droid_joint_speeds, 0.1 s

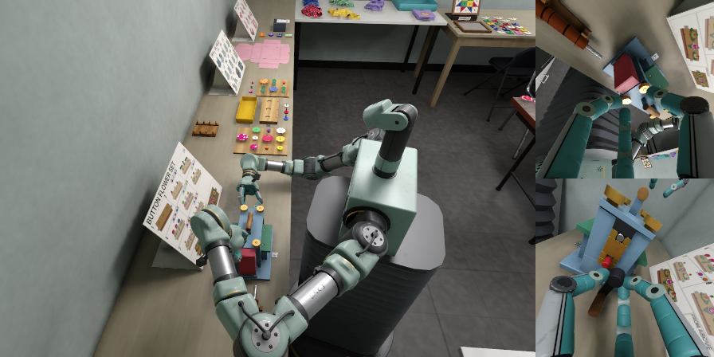R joints 36 19 -28 76 -105 104 160, 477 -9 75, -25 94 -21, 97 26 0, 11, tips 0 -33 146, 3 1 146, -4 1 146. L joints 108 66 -94 117 -92 101 21, 388 258 235, -7 -37 -93, 100 0 -8, 29, tips 0 43 147, 10 -6 147, -11 -6 146. Torso joints 335. Base. Camera 130 734 1056, 23 -68 -70, -95 -32 0

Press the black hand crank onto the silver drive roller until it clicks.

[0.00, 0.00, 0.00, 0.00, 0.00, 0.00, 0.00, 0.84, 0.000, 0.000, 0.000, 0.000, 0.000, 0.000, 0.000, 0.000, 0.000, 0.00, 0.00, 0.00, 0.00, 0.00, 0.00, 0.00, 0.80, 0.000, 0.000, 0.000, 0.000, 0.000, 0.000, 0.000, 0.000, 0.000, 0.000, 0.000, 0.000, 0.00]
